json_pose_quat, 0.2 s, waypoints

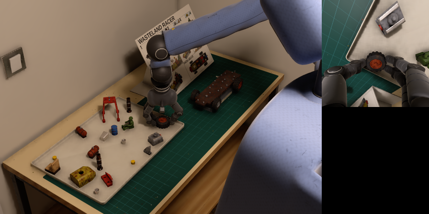R 826 -242 31, 15 -14 -98, 67 74 -1, 49, tips 0 -36 176, 15 36 178, -15 35 178. Base. Camera -299 648 1151, 63 -50 -59, -62 -78 -1
{"arm": {"position": [0.826, -0.242, 0.031], "rotation": [0.097, 0.356, 0.928, -0.040], "gripper": 0.049, "thumb": [0.000, -0.036, 0.176], "index": [0.015, 0.036, 0.178], "middle": [-0.015, 0.035, 0.178]}, "base": [0.000, 0.000, 0.000]}

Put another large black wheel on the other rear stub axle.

{"arm": {"position": [0.820, -0.250, 0.071], "rotation": [0.077, 0.386, 0.919, 0.000], "gripper": 0.034, "thumb": [0.000, -0.012, 0.169], "index": [0.015, 0.016, 0.173], "middle": [-0.015, 0.017, 0.173]}, "base": [0.000, 0.000, -0.001]}
